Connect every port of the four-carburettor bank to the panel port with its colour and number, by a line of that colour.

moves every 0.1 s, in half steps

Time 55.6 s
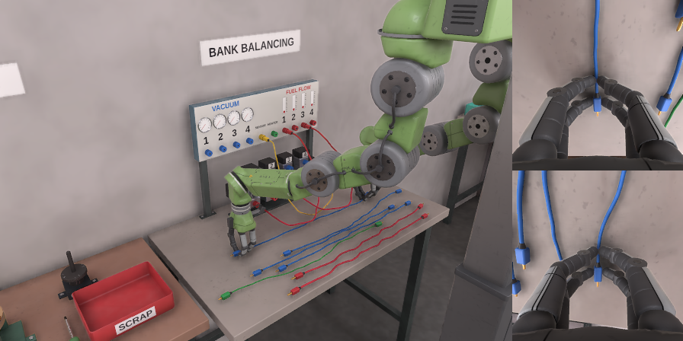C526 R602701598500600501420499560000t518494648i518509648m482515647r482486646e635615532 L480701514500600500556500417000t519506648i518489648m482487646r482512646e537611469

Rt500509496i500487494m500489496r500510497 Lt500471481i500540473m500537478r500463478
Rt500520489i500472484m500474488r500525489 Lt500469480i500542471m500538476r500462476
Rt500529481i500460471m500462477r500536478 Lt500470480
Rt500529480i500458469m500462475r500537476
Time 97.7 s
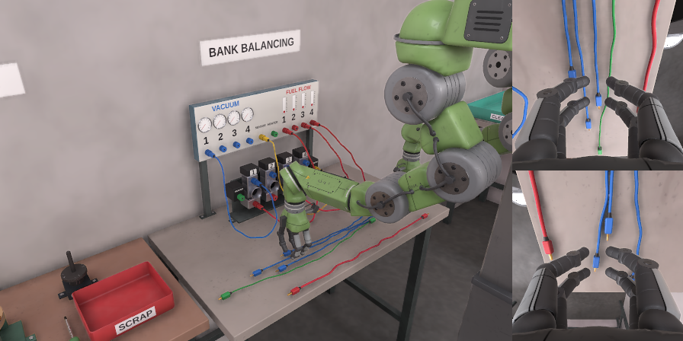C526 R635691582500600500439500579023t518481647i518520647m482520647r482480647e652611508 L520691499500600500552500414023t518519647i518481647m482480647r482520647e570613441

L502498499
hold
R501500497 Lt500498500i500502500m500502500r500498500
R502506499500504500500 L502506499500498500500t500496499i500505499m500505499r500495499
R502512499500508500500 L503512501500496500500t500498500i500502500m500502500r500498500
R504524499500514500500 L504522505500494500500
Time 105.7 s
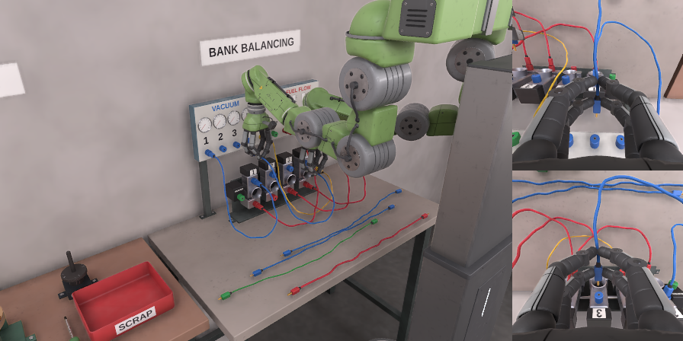C526 R544656568500600500421500439000t519493647i518508647m482512646r482489646e612601531 L494636560500600500421500439000t518507648i518492648m482488646r482511646e535591496

hold
hold
hold
hold
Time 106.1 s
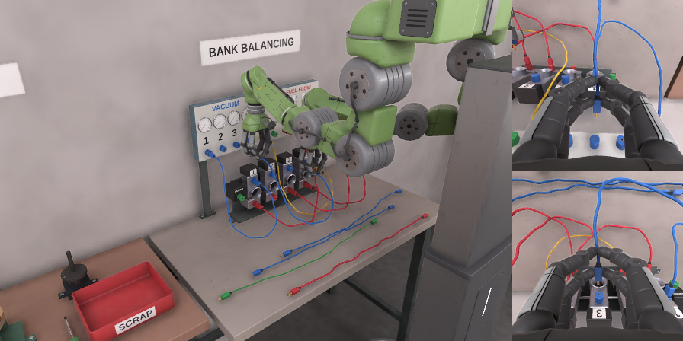C526 R543657569500600500421500439000t519493647i518508647m482512646r482489646e611601532 L493637561500600500421500439000t518507648i518492648m482488646r482511646e534591497

hold
hold
hold
hold
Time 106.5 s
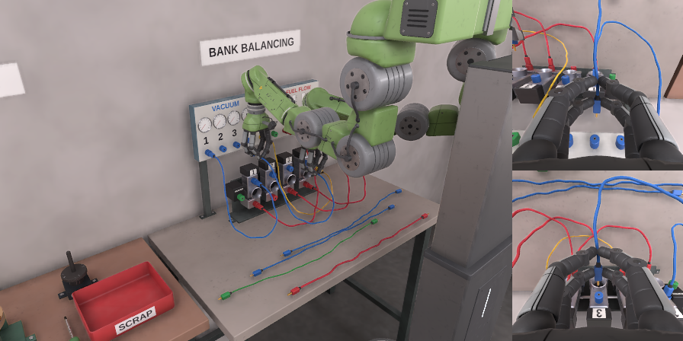C526 R543656568500600500421500439000t519493647i518508647m482512646r482489646e611601532 L494636560500600500421500439000t518507648i518492648m482488646r482511646e534591497

hold
R498506505 L496500506
R493514509 L493498511
R488524515 L487496517
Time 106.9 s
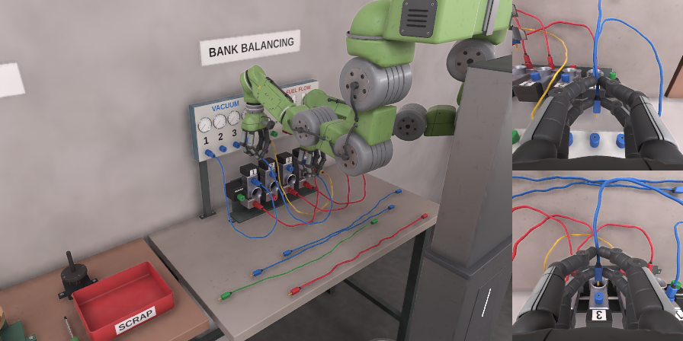C526 R542659569500600500421500439000t519493647i518508647m482512646r482489646e610601533 L492636562500600500421500439000t518507648i518492648m482488646r482511646e534590498

R484530520 L481496526
R481530526 L480498526
R481524526 L483498525
R486512520 L490498518503502501500
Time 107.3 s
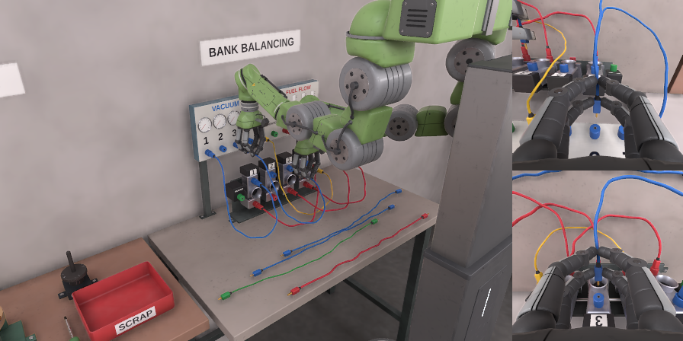C526 R538665575501600500421500439000t519493647i518508647m482512646r482489646e605603536 L488636568500600499421500439000t518507648i518492648m482488646r482511646e530588504

R492502513 L493496511
R498498505 L499496503
hold
hold
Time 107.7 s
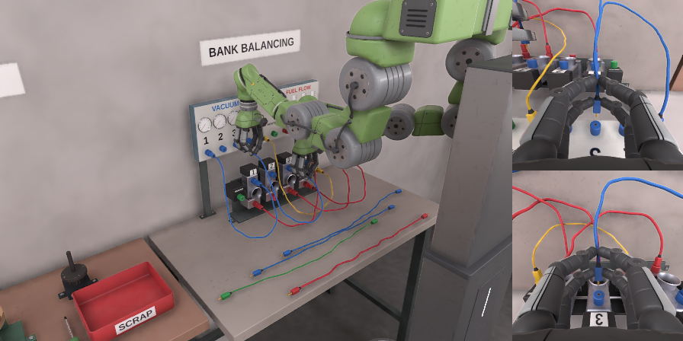C526 R537665576500600500421500439000t519493647i518508647m482512646r482489646e604602537 L487636569500600501420500440000t518507648i518492648m482488646r482511646e529588505

hold
hold
hold
hold
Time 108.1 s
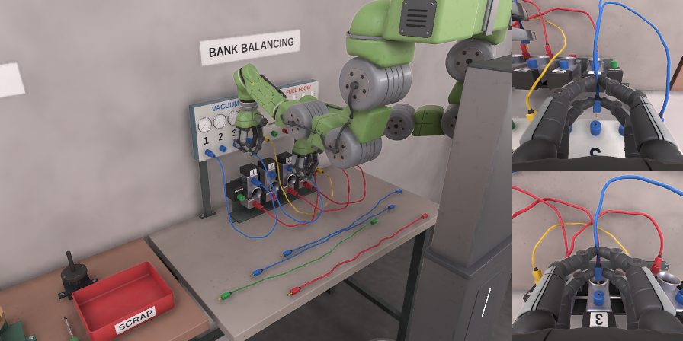C526 R537665576500600500421500439000t519493647i518507647m482512646r482489646e604602537 L487636569500600501420500440000t518507648i518492648m482488646r482511646e529588505

hold
hold
R493498509 L496500508
R486498520 L490500518497500499500
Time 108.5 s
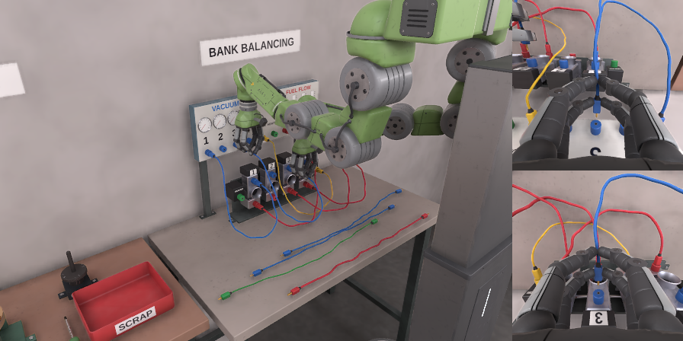C526 R536665578500600500421500439000t519493647i518507647m482512646r482489646e603602538 L487636570500600500420500440000t518507648i518492648m482488646r482511646e529588505

R483500523 L485500524
R485500522 L485500522
R487498517 L489498517
R492496513 L491496512
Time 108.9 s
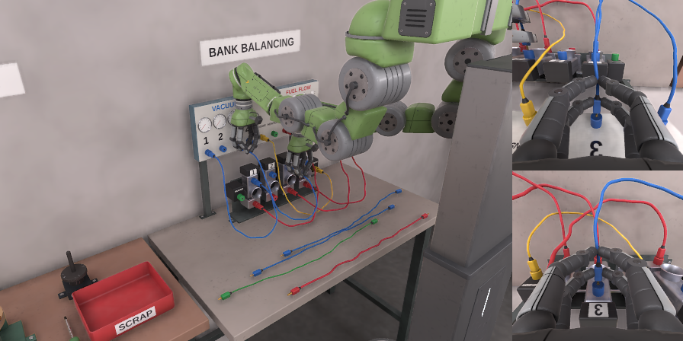C526 R533665582500600500421500439000t519492647i518507647m482512646r482489646e599601541 L483636574501600499420500440000t518507648i518492648m482488646r482511646e525585510

R496496508 L496496508
hold
Ri500463473
hold
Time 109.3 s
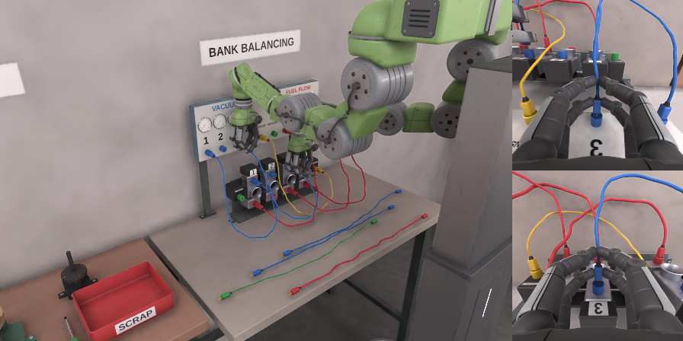C526 R532665582500600500421500439000t519494647i518506646m482512646r482489646e598600542 L483636575500600499420500440000t518507648i518492648m482488646r482511646e525584512

hold
hold
hold
hold
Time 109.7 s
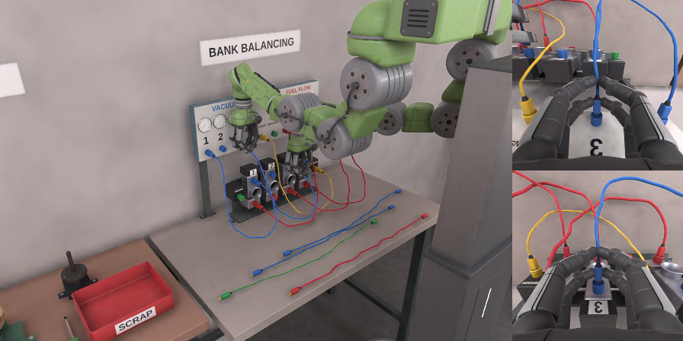C526 R532665582500600500421500439000t519494647i518506646m482512646r482489646e598600542 L483636575500600499420500440000t518507648i518492648m482488646r482511646e525584512

hold
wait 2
R494496508 L498496505
R491494516 L495496510
R485492522 L492496513
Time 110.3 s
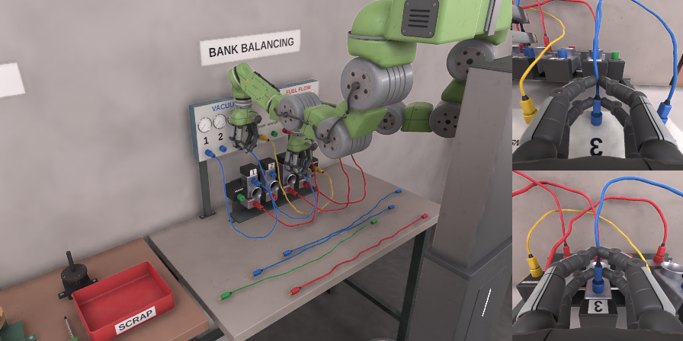C526 R532665583501600500421500439000t519494647i518506646m482512646r482489646e597600543 L483636575500600499420500440000t518507648i518492648m482488646r482511646e524584512

R480490528 L489498517
R481492526 L486496522
L485496524
L485498524
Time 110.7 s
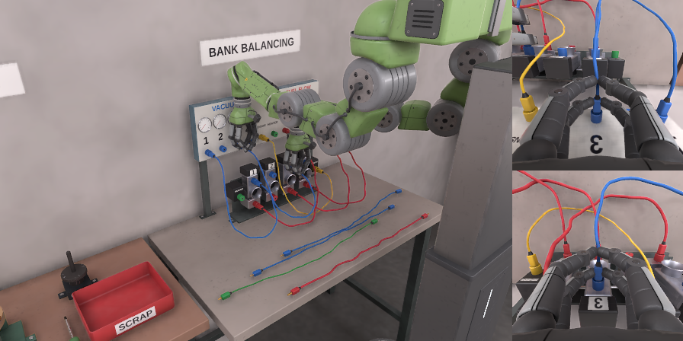C526 R531664584501600499421501439000t519494647i518506646m482512646r482489646e594599545 L482636576501600499420500440000t518507648i518492648m482488646r482511646e523582514

R486494520 L486496522
L488496519
L486498520
R486494520
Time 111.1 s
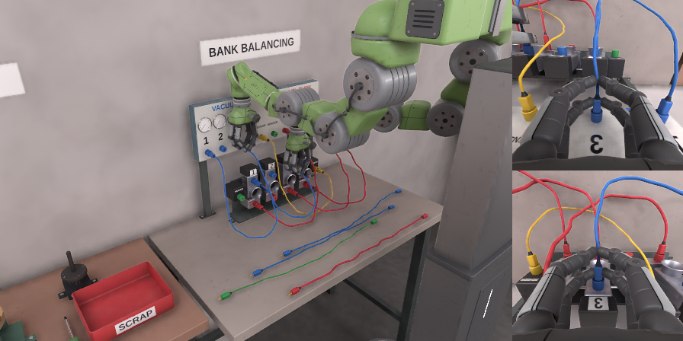C526 R531664584501600499421500439000t519494647i518506646m482512646r482489646e594599545 L482636576501600498420500440000t518507648i518492648m482488646r482511646e522582515

hold
hold
R493496509t500525485i500466477m500465479r500533480 L495498510t500473483i500537474m500534479r500465478
R500498500501500502500t500510492i500483489m500480490r500518490 L501500502500500500500t500488492i500520488m500519490r500481490
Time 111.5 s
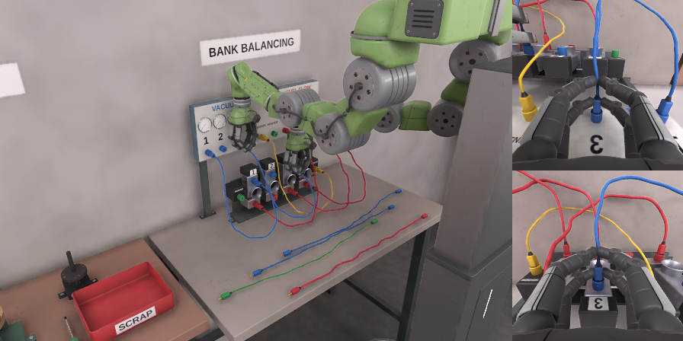C526 R531664584501600499421500439000t519494647i518506646m482512646r482489646e595599545 L482636576501600499420500440000t518507647i518492648m482488646r482511646e522582515

R500498500500498500500t500493499i500505499m500500499r500499499 L501500502t500506498i500498497m500500499r500501499
Rt500487500i500514501m500507501r500491501 Lt500512499i500489499m500492500r500508500
R501498502t500487501i500517502m500508501r500491501 L501498502t500513500i500487500m500491501r500509501
Ri500515501m500508501r500491501 Lm500491501r500508501
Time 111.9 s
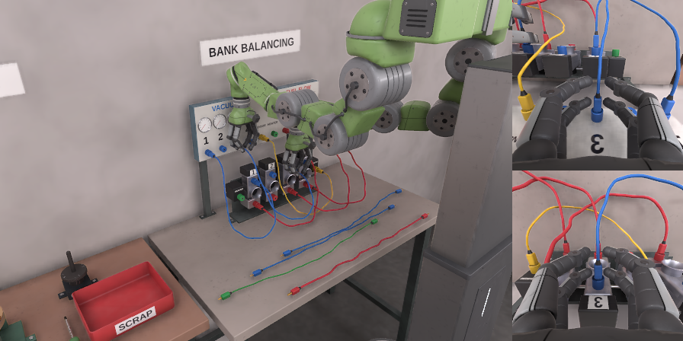C526 R531665585501600499421500438021t519481647i518518647m482518647r482482646e596599544 L481636577501600498420500440021t519519646i518483646m482482646r482518646e523582514

R506494494t500497500i500506500m500504500r500497500 L506494492t500503501i500495501m500497501r500504501
R512486485i500500499m500501500 L512486485t500499500i500499500r500501500
R516480480t500501500i500498500 L518478479i500501500r500499500
R517476477i500498500m500499500r500501500 L519476476m500501500
